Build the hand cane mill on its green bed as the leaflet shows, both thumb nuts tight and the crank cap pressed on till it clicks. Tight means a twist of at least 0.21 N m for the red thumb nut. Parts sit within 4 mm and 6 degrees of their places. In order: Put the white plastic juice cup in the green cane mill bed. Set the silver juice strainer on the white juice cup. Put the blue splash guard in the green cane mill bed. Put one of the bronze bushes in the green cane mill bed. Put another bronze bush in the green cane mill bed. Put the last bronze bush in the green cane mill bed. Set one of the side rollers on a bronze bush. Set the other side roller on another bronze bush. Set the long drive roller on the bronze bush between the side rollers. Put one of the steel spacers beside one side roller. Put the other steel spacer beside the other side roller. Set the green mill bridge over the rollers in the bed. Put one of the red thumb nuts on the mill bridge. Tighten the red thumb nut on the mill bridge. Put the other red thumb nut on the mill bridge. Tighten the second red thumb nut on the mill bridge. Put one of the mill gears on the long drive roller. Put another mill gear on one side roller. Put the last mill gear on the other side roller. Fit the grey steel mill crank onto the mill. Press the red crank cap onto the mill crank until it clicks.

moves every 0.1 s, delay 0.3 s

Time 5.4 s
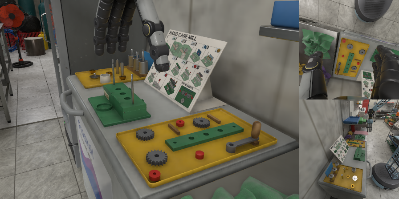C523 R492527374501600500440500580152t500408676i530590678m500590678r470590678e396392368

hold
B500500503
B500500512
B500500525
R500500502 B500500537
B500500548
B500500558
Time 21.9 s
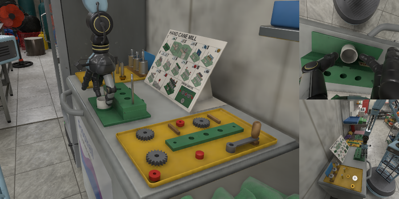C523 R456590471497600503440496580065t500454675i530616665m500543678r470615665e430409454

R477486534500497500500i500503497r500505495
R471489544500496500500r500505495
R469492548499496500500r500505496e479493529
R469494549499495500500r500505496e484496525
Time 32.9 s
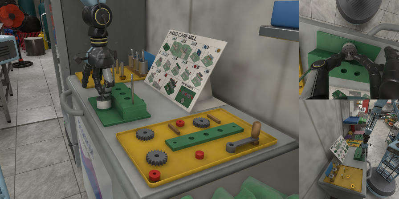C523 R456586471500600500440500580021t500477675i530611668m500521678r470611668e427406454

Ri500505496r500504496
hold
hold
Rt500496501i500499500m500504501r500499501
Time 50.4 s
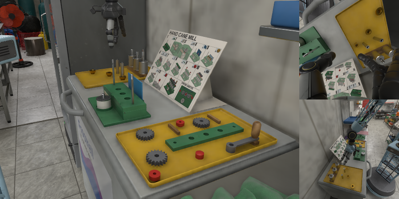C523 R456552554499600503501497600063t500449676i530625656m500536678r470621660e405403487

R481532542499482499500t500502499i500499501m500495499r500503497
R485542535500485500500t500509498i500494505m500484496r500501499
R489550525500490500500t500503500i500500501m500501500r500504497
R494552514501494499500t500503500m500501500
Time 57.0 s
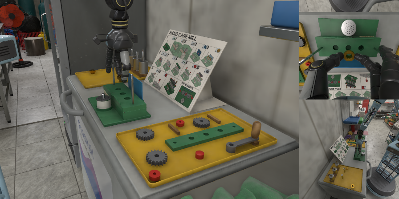C523 R474578479499600501462499592029t500472675i530595677m500525678r470594676e428407455

R499500501
R499500500
hold
hold
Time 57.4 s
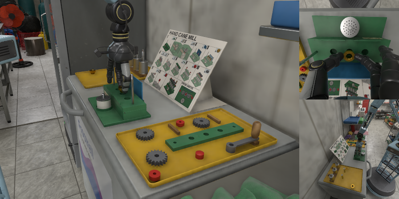C523 R474583479500600500462500592029t500472675i530595677m500525678r470594676e430409457

hold
R500501500
R500503500
R500504500
R500505500
R500505500
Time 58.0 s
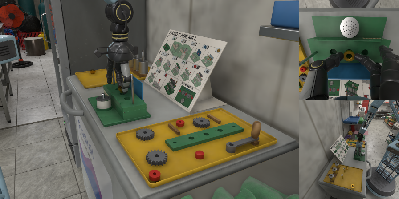C523 R474584479500600500462500592029t500472675i530595677m500525678r470594676e431410457

R500505500
hold
hold
hold
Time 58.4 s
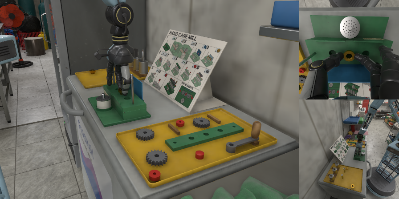C523 R474586479500600500462500592029t500472675i530595677m500525678r470594676e432411458

Rt500511497m500484495
Rt500504499m500494499
Rt500499500m500501500
hold
Rt500499500
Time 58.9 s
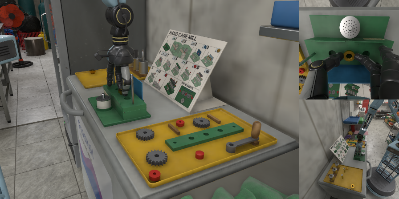C523 R474587479500600500462500592029t500472675i530595677m500525678r470594676e433411458

Rt500499500m500500499
R499499500t500497500i500504498m500503500r500504498
R500496500t500494500i500512493m500506500r500512494
R500488500i500517490r500516491
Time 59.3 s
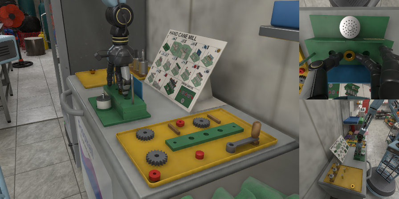C523 R474587479500600500462500592033t500471676i530595677m500527678r470594676e433411458

R500479501i500516490m500504500r500520488
R499464502i500515489
R499452504500498500500i500512491r500510493
R498444510500495500500i500509493r500508494
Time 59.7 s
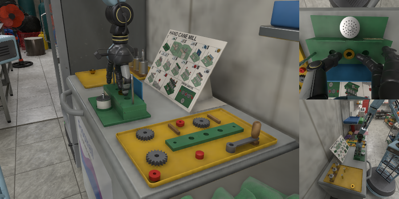C523 R474583479500600500462500592043t500466676i530608669m500532678r470607669e429408457

R498444518500492501500i500505496r500506495
R497453531500487501500r500504497
R496466541500483501500
R494484549500480501500i500501499
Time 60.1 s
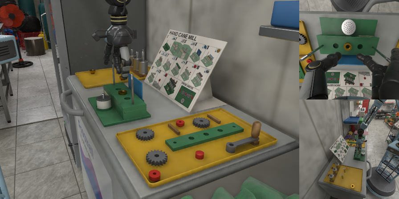C523 R473563482501600501457500590045t500465676i530623659m500533678r470622659e413397452

R494499553500478501500
R493511554500477500500
R493517554500478500500
R493520552500478500500
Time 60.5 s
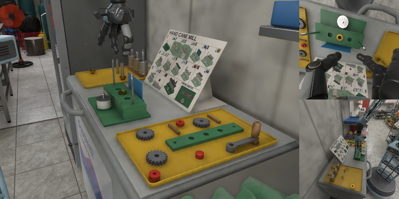C523 R471551499500600501436500577045t500465676i530624657m500533678r470625657e410396456

R493522551501478500500
R494523551501478500500
R494523551501479500500
R493523551501479499500
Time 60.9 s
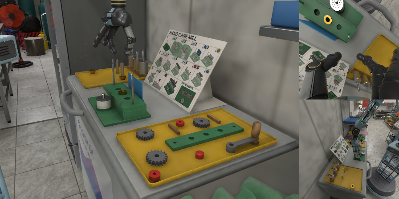C523 R469558522499600499414500552045t500465676i530625657m500533678r470625657e419403467

R493524550501479499500
R493525549501479500500
R494526546501480500500
R495525538501484499500
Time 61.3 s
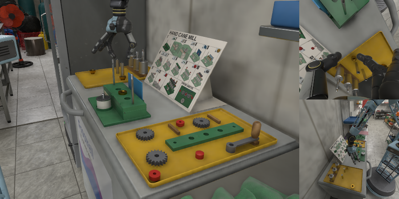C523 R467567541499600500403499526045t500465676i530625657m500533678r470625657e426411476

R496523527501489499500
R498521514501494499500
R500519504
R500511500
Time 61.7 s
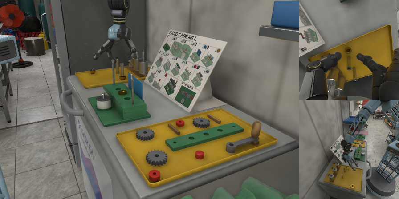C523 R464579561499600500400499496045t500465676i530625657m500533678r470625657e434426491

R499504500500500500500
R500500500
hold
hold
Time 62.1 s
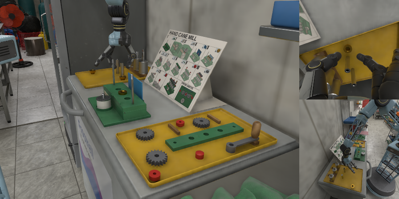C523 R464585564500600500400500492045t500465676i530625657m500533678r470625657e435429493

hold
R502511500
R505522499
R504527499
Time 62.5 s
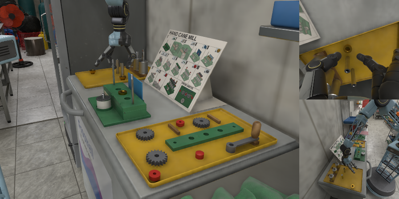C523 R464585564500600500400500492045t500465676i530625657m500533678r470625657e435429493

R501523499
R499518500
R499515500
R500509500
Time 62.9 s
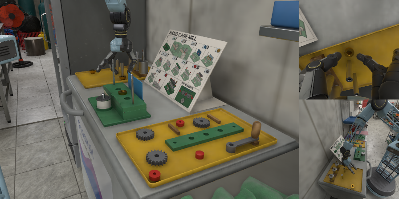C523 R465595563500600500400499492045t500465676i530625657m500533678r470625657e438436497

hold
hold
hold
hold
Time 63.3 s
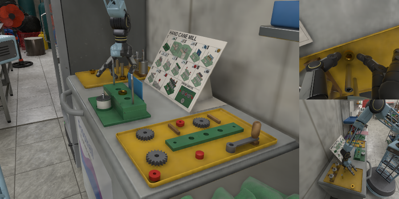C523 R465599563500600500400500492045t500465676i530625657m500533678r470625657e439438498

Rt500503500m500497500
Rt500507500m500494500
Rt500510500m500491500
Rt500511500m500489500
Rt500501500m500499500
R500500500t500503498i500497503m500493497r500498501
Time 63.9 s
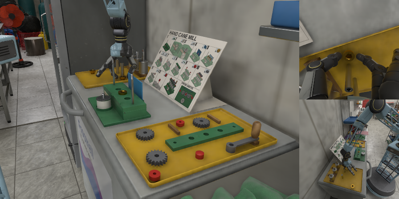C523 R465599563500600500400500492037t500469676i530625657m500529678r470625657e439438498

Rt500509496i500493506m500484494r500494505
Rt500513495i500493506m500480492r500493506
Ri500492506m500481493r500492506
Rt500514496i500492506m500479493r500492506
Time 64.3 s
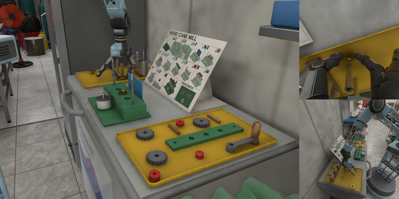C523 R465599563500600500400500492031t500472676i530624657m500526678r470624658e439438498

R500498500i500492506r500492506
R500490500i500492505r500492505
R500481499i500492505r500492505
R501471495500501500500i500492505r500492505
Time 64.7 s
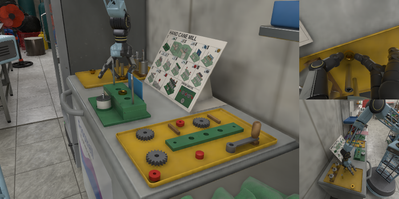C523 R465599563500600500400500492029t500473675i530613666m500525677r470613666e439438498

R502465489500503500500i500492504r500492504
R503461475500506500500
R506461462500509500500
R507464452500510500500i500495502r500495502
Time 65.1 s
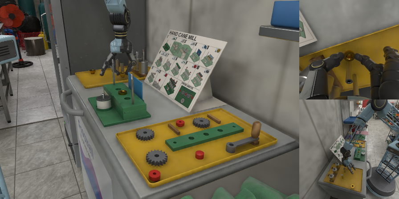C523 R465590562500600500400500493028t500473675i530604672m500525677r470604672e436430493

R508469449500511501500
R508472448500512501500
R509473447499512501500
R509474447499512501500
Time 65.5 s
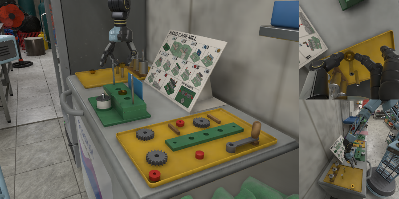C523 R468575546501600501400501506028t500473675i530597675m500525677r470597675e431416478

R509475446499512501500
R508476446500512500500
R508476446500512500500
R508477446499513500500
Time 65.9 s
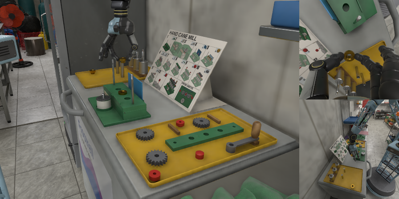C523 R471564523500600501403500524028t500473675i530595676m500525677r470595676e424405462

R509479446499513501500
R509484444499513501500
R509491443499513501500
R509505446499512500500
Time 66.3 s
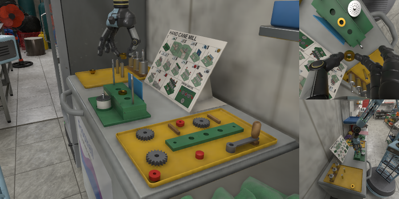C523 R474554500501600501409500541028t500473675i530595676m500525677r470595676e414397449

R508520452500511500500
R506537461500509500500
R504548472499506500500
R502554483499504500500
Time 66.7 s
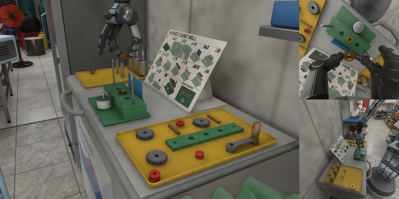C523 R478553477500600501418500557028t500473675i530595676m500525677r470595676e413396441

R501553492
R500542497
R499529500
R499514501
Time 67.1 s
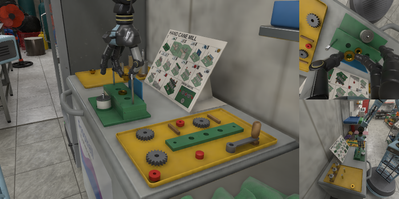C523 R480573466499600501423499564028t500473675i530595676m500525677r470595676e428406441

hold
hold
hold
hold
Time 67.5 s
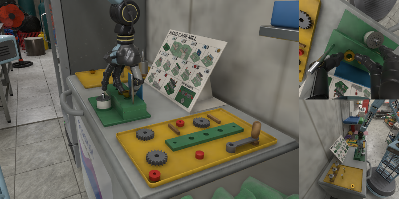C523 R480584466500600500423500564028t500473675i530595676m500525677r470595676e434411443

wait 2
R500501500
R500503500
R500505500
R500505500
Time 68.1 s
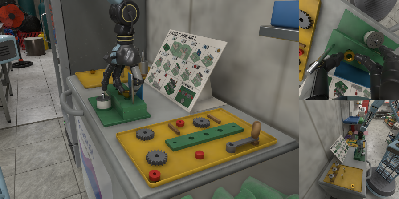C523 R480584466500600500423500564028t500473675i530595676m500525677r470595676e434411443

R500505501
R500505501
hold
hold
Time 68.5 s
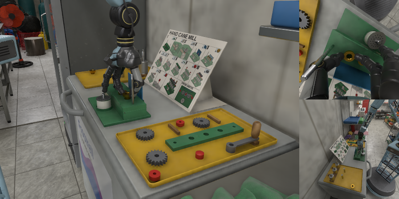C523 R480586466500600500423500564028t500473675i530595676m500525677r470595676e436412444

hold
Rt500510497m500484495
Rt500503499m500494498
Rt500499500m500501500
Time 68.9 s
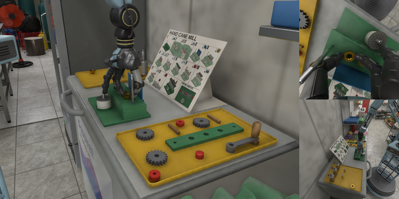C523 R480587466500600500423500564028t500474675i530595676m500525677r470595676e436413444

hold
Rt500499500
Rt500499500m500500499
R500499500t500497500m500502500
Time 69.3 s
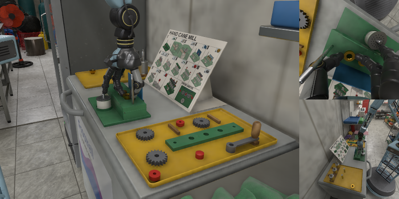C523 R480587466500600500423500564032t500472675i530595676m500528678r470595676e436413444

R500496500t500495500m500503500
R500488500i500510495r500510495
R499478500i500519489r500519489
R499463501500501500500i500520488r500520488
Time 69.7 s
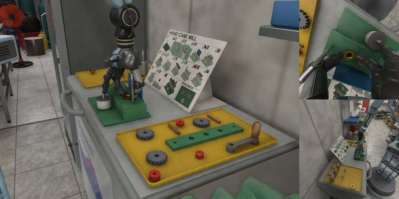C523 R480586466500600500423500564036t500470675i530595676m500529678r470595676e436412444

R498449504500502500500i500518488r500518488
R495442511500504500500r500512491
R491442518500507500500i500507494r500507494
R486450530500512501500i500504497r500504497
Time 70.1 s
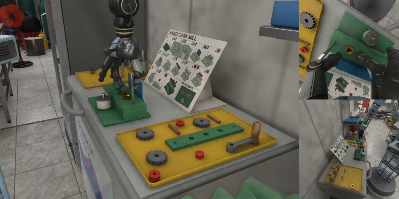C523 R479571467501600500424500565040t500467675i530617664m500530678r470616664e425403441

R481461540500516501500
R478477547500519501500r500501499
R476490550500521501500m500501500
R475502552500521501500
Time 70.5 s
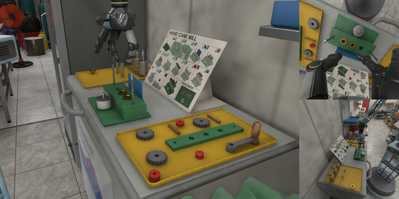C523 R474550478501600500435500576040t500467675i530624657m500530678r470625657e407393445

R475509552500521500500
R475513551500521500500
R475514551500520500500
R475515551500520500500
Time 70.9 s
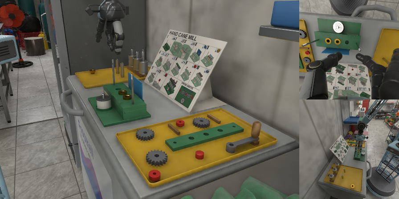C523 R464550500501600500462500592041t500467675i530624657m500531678r470624657e403392456

R475515551500521500500
R474515551501521500500
R475514550501520500500
R475514550501520500500
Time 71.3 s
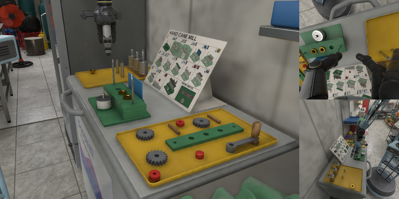C523 R454555519500600499487501599041t500467675i530624657m500531678r470624657e403394467

R475515551500520500500
R475515551500521500500
R475515551500521500500
R475514550501520499500
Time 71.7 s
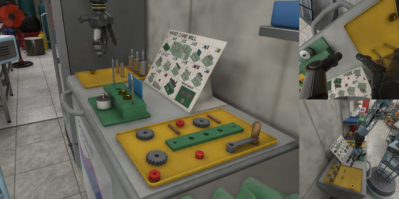C523 R443562543500600499522501598041t500467675i530624657m500531678r470624657e401401488

R475515550501520499500
R475516550501520500500
R475517550501520500500
R476518550500520499500
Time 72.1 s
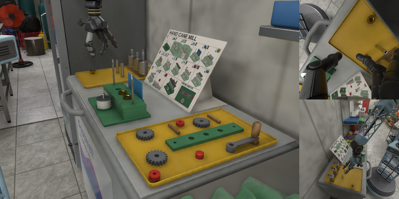C523 R432568565500600499551501586041t500467675i530624657m500531678r470624657e395408505

R476519547500519499500
R481520539501515500500
R487520527501511500500
R494519514501506500500
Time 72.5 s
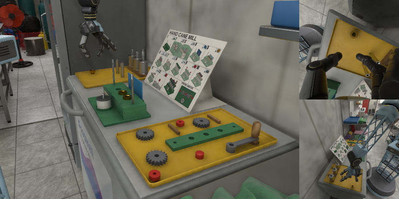C523 R422576586500600499574501568041t500467675i530624657m500531678r470624657e387418522

R497518505
R500512500
hold
hold
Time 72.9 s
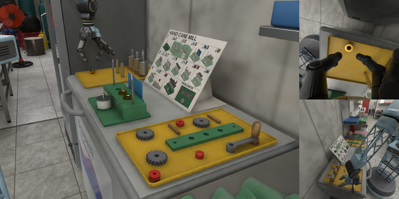C523 R418583594500600499581501559041t500467675i530624657m500531678r470624657e385424529

hold
hold
R499511499t500497500m500502500
R498522499
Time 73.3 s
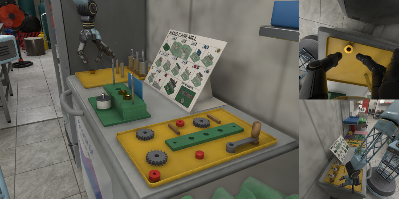C523 R418585594500600500580500560041t500467675i530624657m500531678r470624657e385426530

R499527499
R500523500
R500519499
R500514500
